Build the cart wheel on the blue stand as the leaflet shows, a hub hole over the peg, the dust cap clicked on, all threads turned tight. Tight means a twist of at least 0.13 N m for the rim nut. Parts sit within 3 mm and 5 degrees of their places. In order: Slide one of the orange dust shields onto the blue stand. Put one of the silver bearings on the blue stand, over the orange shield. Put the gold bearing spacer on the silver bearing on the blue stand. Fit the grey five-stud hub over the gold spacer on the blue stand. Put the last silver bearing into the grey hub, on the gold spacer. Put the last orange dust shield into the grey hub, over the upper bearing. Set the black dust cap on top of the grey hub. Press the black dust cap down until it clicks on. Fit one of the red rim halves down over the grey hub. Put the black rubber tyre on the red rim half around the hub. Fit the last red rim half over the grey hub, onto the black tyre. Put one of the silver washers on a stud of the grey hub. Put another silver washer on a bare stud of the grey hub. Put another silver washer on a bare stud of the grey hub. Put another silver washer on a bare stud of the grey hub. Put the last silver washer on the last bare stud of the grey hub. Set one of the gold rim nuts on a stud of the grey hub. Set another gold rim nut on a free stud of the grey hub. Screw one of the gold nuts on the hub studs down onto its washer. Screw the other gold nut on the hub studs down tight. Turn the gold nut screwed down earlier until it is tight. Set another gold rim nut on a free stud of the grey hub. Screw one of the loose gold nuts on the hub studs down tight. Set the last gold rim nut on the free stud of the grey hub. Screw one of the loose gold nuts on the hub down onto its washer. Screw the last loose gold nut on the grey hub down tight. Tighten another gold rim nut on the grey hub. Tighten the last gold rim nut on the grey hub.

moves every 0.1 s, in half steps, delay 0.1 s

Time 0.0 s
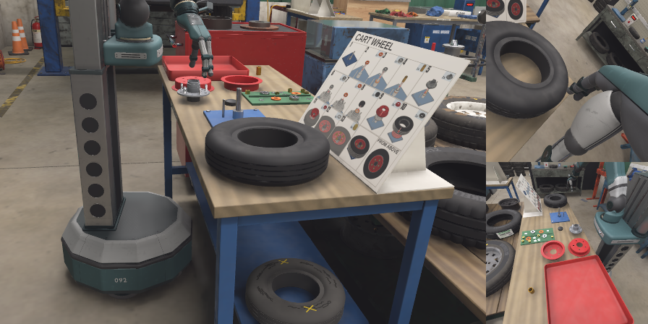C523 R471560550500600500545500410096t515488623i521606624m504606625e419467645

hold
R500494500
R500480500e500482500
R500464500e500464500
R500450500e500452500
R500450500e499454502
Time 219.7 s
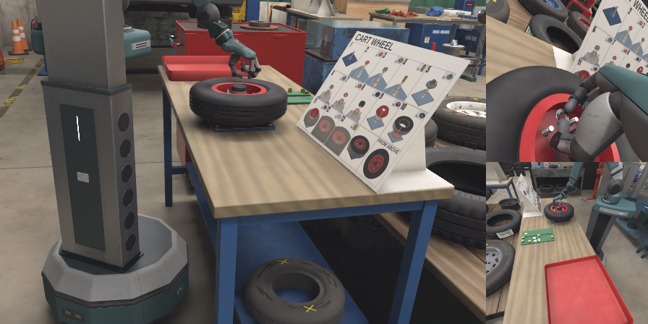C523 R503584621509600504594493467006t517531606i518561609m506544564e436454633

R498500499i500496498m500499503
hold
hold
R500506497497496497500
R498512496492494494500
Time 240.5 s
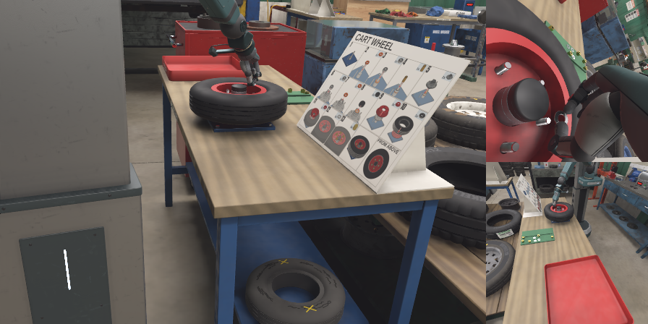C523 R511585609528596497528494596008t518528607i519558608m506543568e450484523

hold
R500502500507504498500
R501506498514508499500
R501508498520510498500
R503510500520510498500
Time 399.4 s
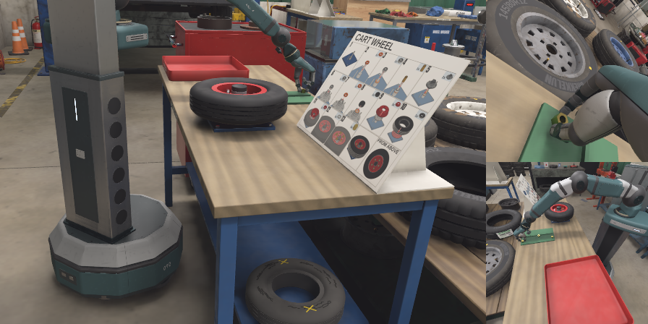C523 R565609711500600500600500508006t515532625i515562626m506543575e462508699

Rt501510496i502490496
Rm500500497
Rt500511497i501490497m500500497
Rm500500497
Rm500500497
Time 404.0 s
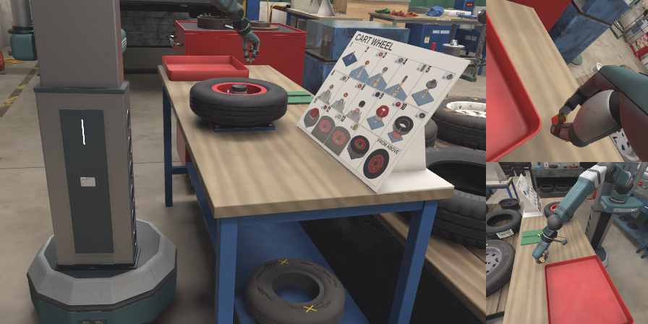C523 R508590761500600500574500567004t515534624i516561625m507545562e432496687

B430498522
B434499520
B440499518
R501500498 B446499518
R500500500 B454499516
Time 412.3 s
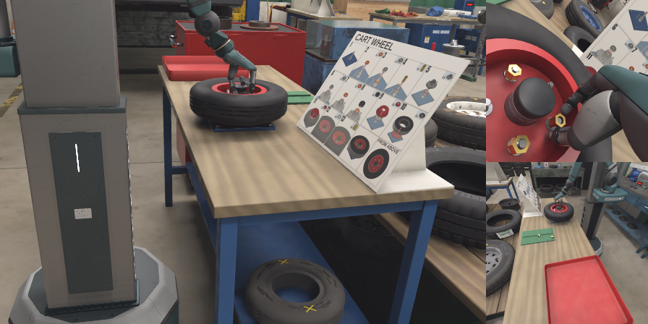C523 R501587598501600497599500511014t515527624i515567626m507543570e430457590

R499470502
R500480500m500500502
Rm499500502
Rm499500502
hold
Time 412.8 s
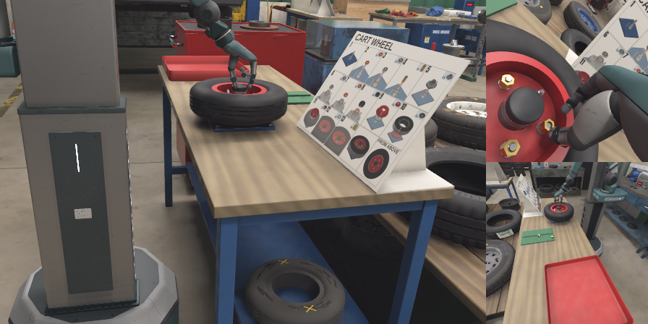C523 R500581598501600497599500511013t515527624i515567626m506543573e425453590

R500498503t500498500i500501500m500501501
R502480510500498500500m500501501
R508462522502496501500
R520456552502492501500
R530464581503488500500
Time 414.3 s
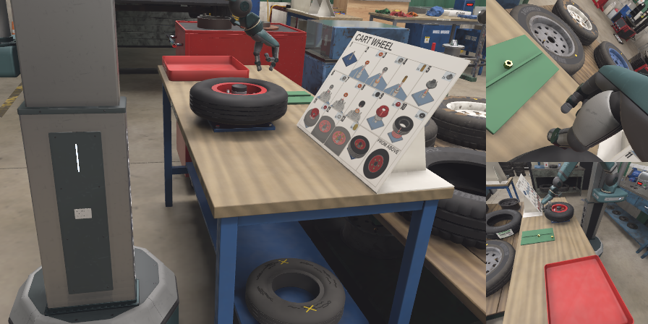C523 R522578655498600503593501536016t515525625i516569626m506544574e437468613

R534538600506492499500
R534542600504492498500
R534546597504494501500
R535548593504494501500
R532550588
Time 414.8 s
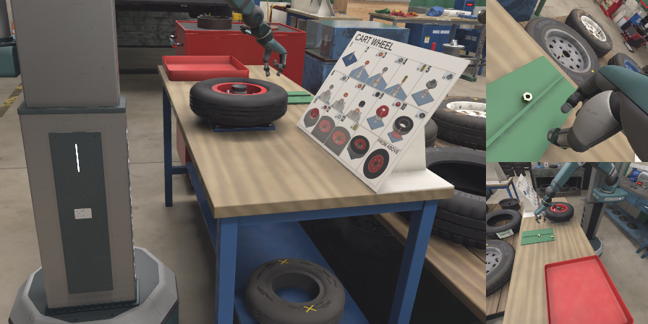C523 R532589680496600506591501542016t515525625i516569626m506544574e445488625

R529550578504496498500
R522542559
R515530538503498500500
R508516519
hold
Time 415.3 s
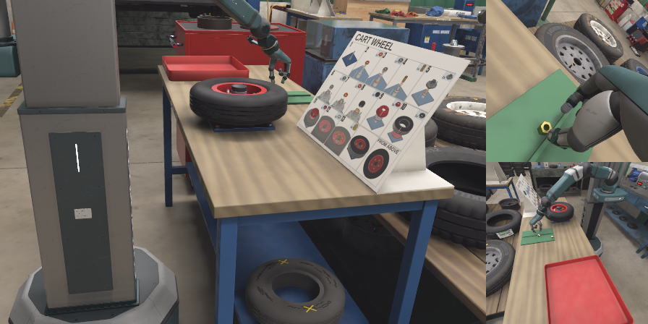C523 R537598694496600507590501544016t515525625i516569626m506544574e448506632

hold
hold
R500526497
R500550497
R500556497500500500500
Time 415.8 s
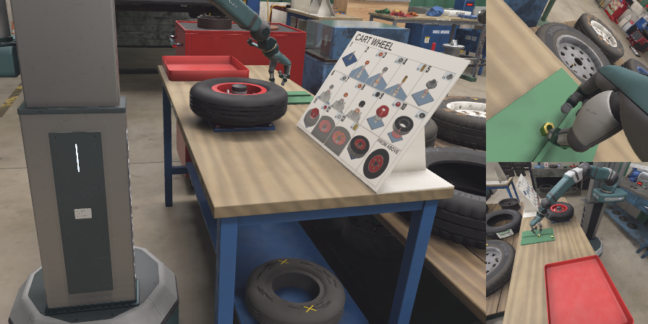C523 R537603693496600508590500544016t515525625i516569626m506544574e449509632

R501540498
R498522499
R500508500
hold
R500500500
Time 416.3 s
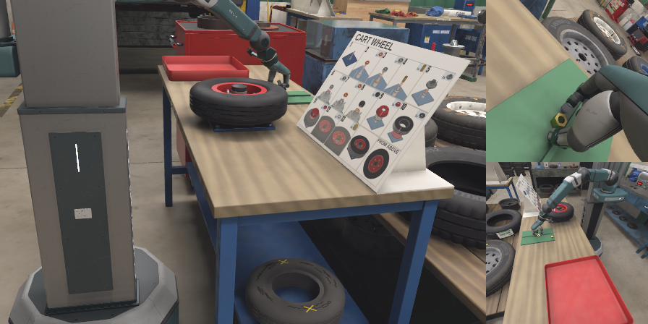C523 R537609693496600508590500544016t515525625i516569626m506544574e449513632

Rt500506500i500494500
hold
Ri500494500
Rt499505500i500494500
Rt499505500i500494500
Rt500501499i500497499
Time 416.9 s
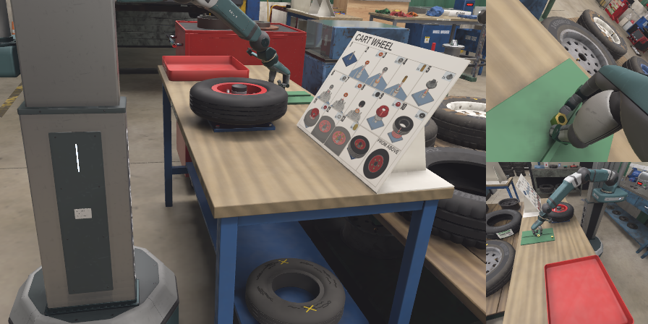C523 R537609693496600508590500544007t515531625i516562626m506544574e449513632

Rt501504498i501495498m500500499
Rt501509497i501491497m500500497
Rt501511497i502490497
Rm500500497
Rt501511497i502490497m500500497
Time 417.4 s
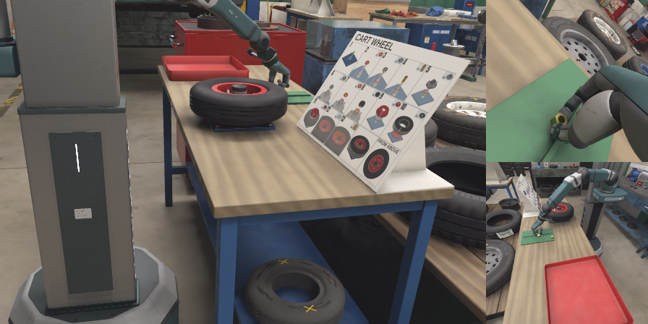C523 R537609693496600508590500544005t516532624i516560625m506544572e449513632

Rm500500497
Rm500500497
R500496500
R500478500m500500497
R498456496
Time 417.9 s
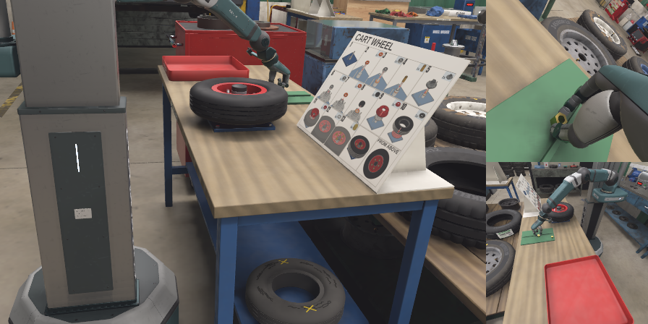C523 R537607693496600508590500544005t516532624i516560626m506544567e449512632

R486430479500502500500
R473416457499504502500m500500497
R461416437499504502500
R452430422497506503500
R447444413497506503500
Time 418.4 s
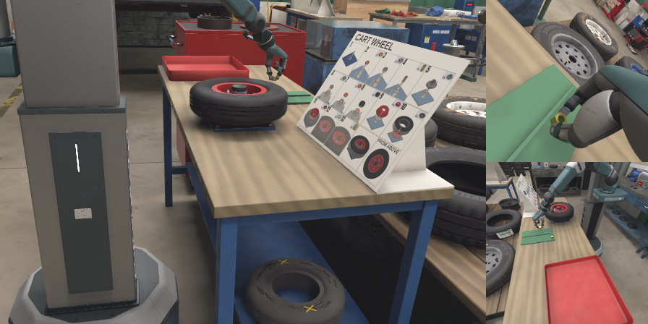C523 R529589682496600507591500541005t516532624i516560626m506544564e444487626

R444452408497506503500
R441460405497508503500
R440466402496508505500
R442472401496510505500
R440476400497510503500
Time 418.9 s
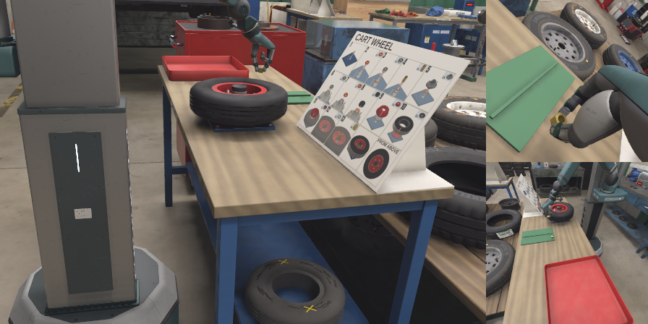C523 R514579658495600506594503534005t516532624i516560626m506544563e434465614

R438482398497512503500
R438486398496512505500
R441490398496512505500
R441496398496514505500
R442504401497514503500
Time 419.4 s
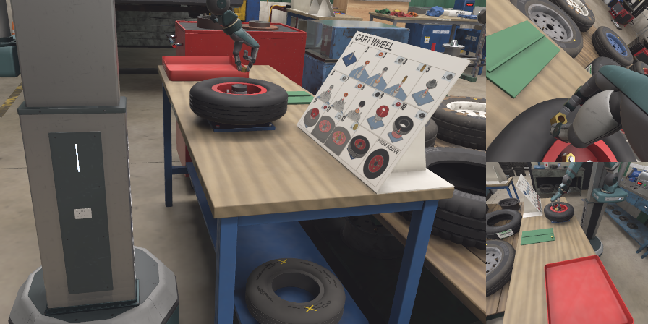C523 R499575633493600505597505524005t516532624i516560626m506544563e423453602

R446510407497514503500
R460516429497512503500
R475520454497508503500
R489514476499504502500
hold
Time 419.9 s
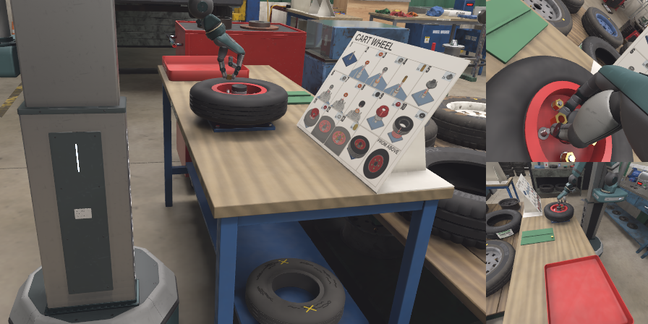C523 R489579618492600505599507515005t516532624i516560626m506544563e419450597

hold
hold
hold
hold
R498516499498496496500
R498530499497492495500
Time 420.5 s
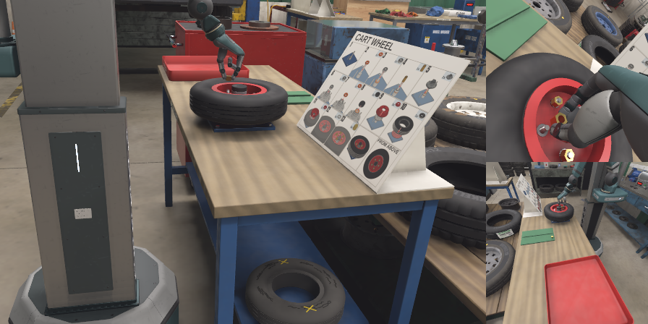C523 R489580618493600504599506516005t516532624i516560626m506544563e420451597

R497534500497494495500
R500528500498496496500
R498520499
R500514500
R500510500
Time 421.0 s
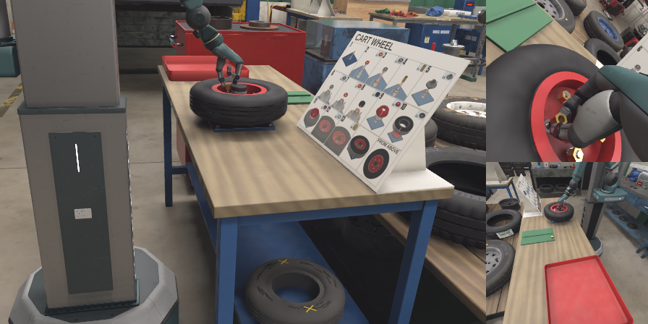C523 R489586617496600502598504519005t516532624i516560626m506544563e425454598

R500510500
R500508500
R500506500
hold
hold
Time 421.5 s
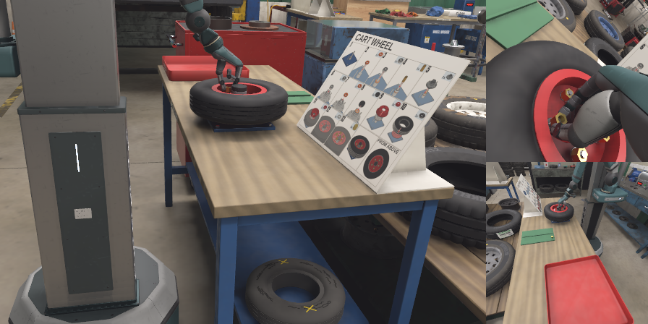C523 R489588617496600502598504519005t516532624i516560626m506544563e427455599

hold
Rt501505499i500495499
Rt500499500i500499500
Rt500498500i500502500
Rt499496500i500504500
Rt500496500i500505500
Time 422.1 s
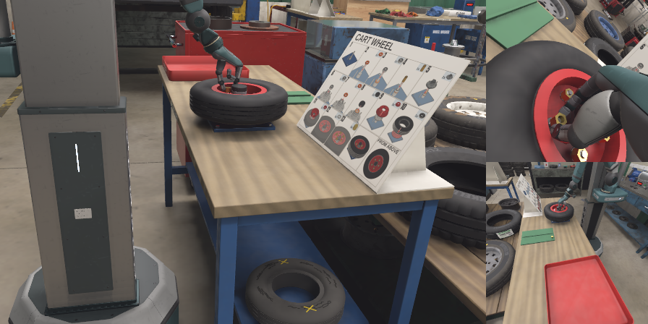C523 R489588617496600502598504519008t516530624i516562626m506544563e427455599

Ri500505500m500500501
Rt500499500m500499505
Ri499501499m500500506
Rm500500506
Rm500500502
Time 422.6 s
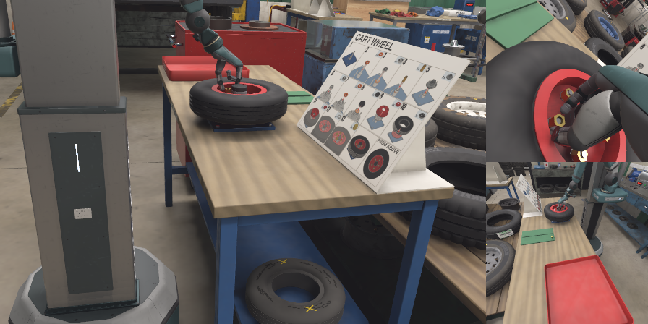C523 R489588617496600502598504519013t516527624i516567625m506543568e427455599

R500492500m500500502
R500476500t499499500m500500502
R500466500
R500464500m500500502
R500474500m500500502
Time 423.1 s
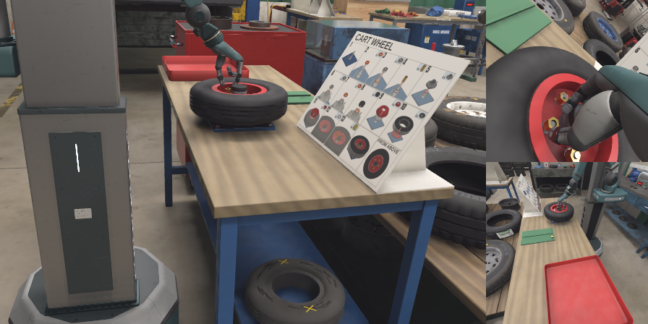C523 R489582617496600502598504519013t515527624i515567625m506543572e422452597

Rm500500502
Rm500500502
hold
hold
R500480500
R500464500
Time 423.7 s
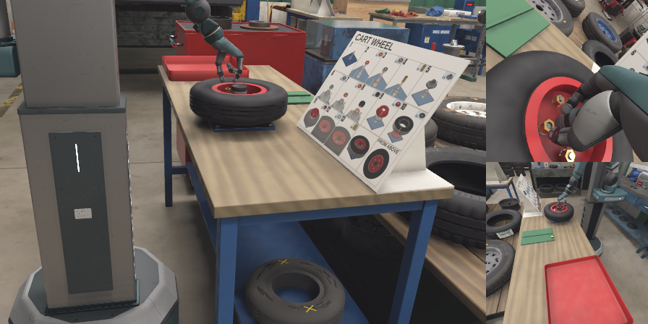C523 R489581617496600502598504519013t515527624i515567625m506543574e420450597

R499470502
hold
R500500500
hold
Ri500501500
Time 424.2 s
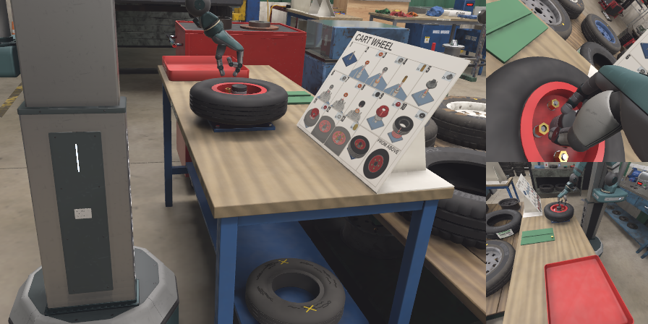C523 R489576618496600502598504519013t515527624i515567625m506543574e417449596

Rt515505500i500508501m499502504
Rt539524492i500534498m498511532
Rt550543477i506561484m496554551
Rt537558461i510563474m497598530
Rt504559455i508540478m500599497
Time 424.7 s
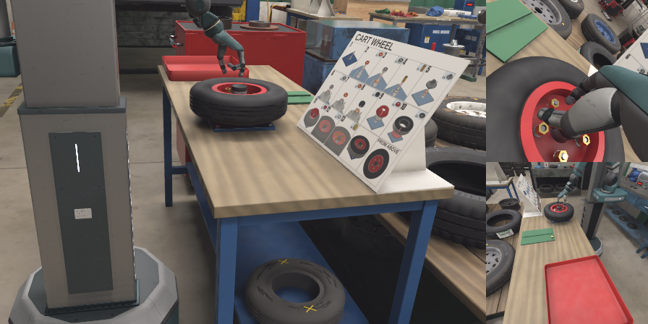C523 R489576617496600502598504519016t551545619i516599624m505553606e417449596

Rt487541468i507516488
Rt490518485i504506494m502512492
Rt495504498i503500500m501492506
Rt498493509i502489510m500450521
Rt490485516i502481515m500407497
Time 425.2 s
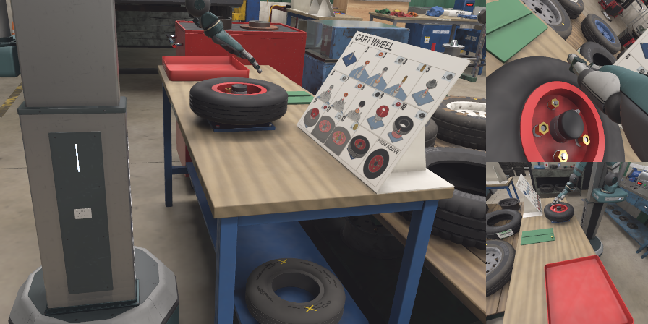C523 R489576617496600502598504519024t558602576i527639601m505642613e417449596

Rt481479517i502478516m501406457
Rt479483511i502485509m502440442
Rt484489506i501490505
Rt493495501i500492503
Rt498497500m500500493
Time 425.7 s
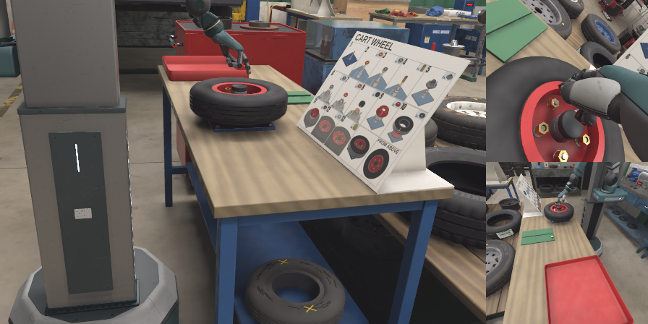C523 R489576617496600502598504519000t534580595i529614619m506539570e417449596

R500500497m500501495
R502498481497504503500m500501496
R503494461496508507500
R505488434494512513500
R506486417495516516500
